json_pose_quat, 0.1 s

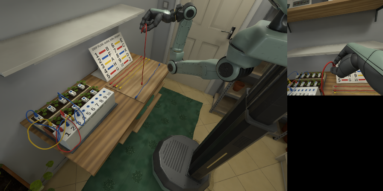R 589 -78 1307, 39 64 -66, 92 -27 28, 0, tips 20 43 148, 22 70 150, 8 54 76, -13 52 68. Base. Camera 220 675 1613, 27 -64 -72, -88 -47 9
{"arm": {"position": [0.589, -0.078, 1.307], "rotation": [0.133, -0.695, -0.590, -0.390], "gripper": 0.000, "thumb": [0.020, 0.043, 0.148], "index": [0.022, 0.070, 0.150], "middle": [0.008, 0.054, 0.076], "ring": [-0.013, 0.052, 0.068]}, "base": [0.000, 0.000, 0.000]}

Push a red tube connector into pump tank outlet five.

{"arm": {"position": [0.574, -0.028, 1.306], "rotation": [0.156, -0.673, -0.598, -0.406], "thumb": [0.022, 0.052, 0.146], "index": [0.022, 0.062, 0.148], "ring": [-0.013, 0.052, 0.067]}}
